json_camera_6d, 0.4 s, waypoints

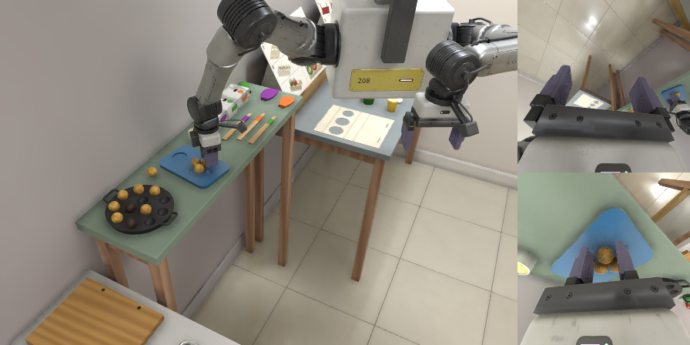R -145 -45 1344, 1 77 63, 34 59 -73, 37. L 364 -68 970, 0 77 63, -100 1 -1, 94. Base. Camera 1793, 0 -77 -63
{"right": {"position": [-0.145, -0.045, 1.344], "rotation": [0.940, -0.221, 0.259, 0.340, 0.594, -0.729], "gripper": 0.037}, "left": {"position": [0.364, -0.068, 0.970], "rotation": [0.015, 0.633, -0.774, -1.000, 0.011, -0.011], "gripper": 0.094}, "base": [0.000, 0.000, 0.000]}

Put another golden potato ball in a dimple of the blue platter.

{"right": {"position": [-0.171, -0.046, 1.310], "rotation": [0.941, -0.220, 0.259, 0.340, 0.594, -0.729], "gripper": 0.037}, "left": {"position": [0.364, -0.068, 0.970], "rotation": [0.015, 0.633, -0.774, -1.000, 0.012, -0.010], "gripper": 0.094}, "base": [0.000, 0.000, 0.000]}
